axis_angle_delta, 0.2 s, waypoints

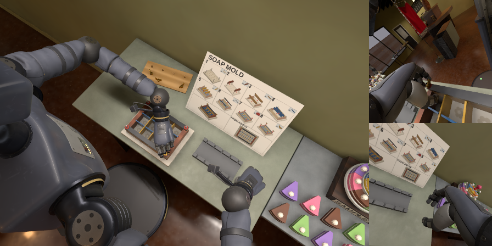R 440 -372 198, -1 0 -100, 100 -1 -1, 36, tips 15 21 125, 24 72 126, 6 72 126, -10 40 66, -21 39 59. L 316 -67 86, -16 -22 -96, 57 78 -27, 24, tips 15 -22 124, 14 -77 125, 6 -44 74, -10 -40 66, -21 -39 60. Base. Camera 200 -334 1054, 25 28 -93, 75 -66 1

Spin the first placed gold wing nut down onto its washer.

right position: 0.0 0.1 0.0; thumb: 0.0 0.0 0.0; index: 0.0 0.0 0.0; middle: 0.0 0.0 0.0; ring: 0.0 0.0 0.0; little: 0.0 0.0 -0.1
left position: -0.3 -0.6 0.2; rotation: -0.27 0.29 -0.92 0.2; gripper: 2.2; thumb: 0.0 0.0 0.0; index: 0.0 0.3 0.0; middle: 0.0 0.0 0.0; ring: 0.0 0.0 -0.1; little: 0.0 0.0 -0.1
base: 0.0 0.0 0.0
